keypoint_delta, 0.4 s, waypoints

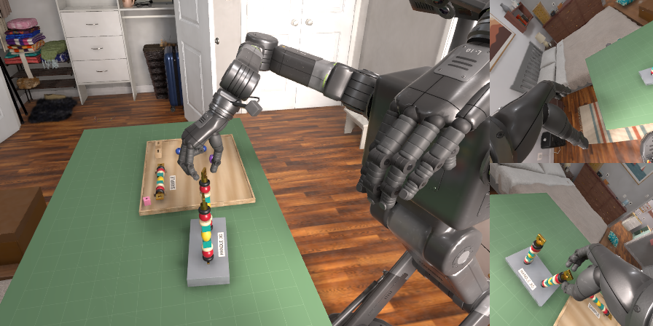R -97 431 700, 0 100 1, -89 1 -45, 31, tips 15 23 124, 25 69 125, 7 68 125, -10 41 60, -22 41 55. L 181 204 327, 0 100 0, 90 0 43, 96, tips 15 12 123, 21 -106 124, 4 -106 125, -13 -107 122, -28 -104 102. Base. Camera 643, 0 51 86, 100 0 0

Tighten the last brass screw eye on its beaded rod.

R501500500472500529526499470t500499500i499502500m500503500r500499505l500499503 L500500500
